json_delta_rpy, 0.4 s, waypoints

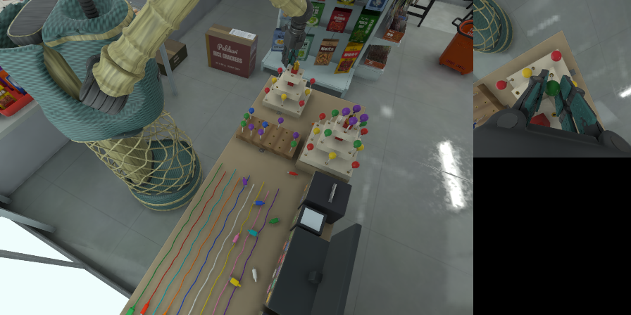R 811 97 1005, -2 3 -100, 97 23 -1, 24. Base. Camera 456 -845 1704, 6 51 -86, 100 -9 2

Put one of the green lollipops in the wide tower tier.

{"arm": {"position": {"x": 1.1, "y": 0.6, "z": -9.6}, "grip": 0.18}, "base": {"forward": -0.1, "left": 0.0, "turn_left": 0.0}}
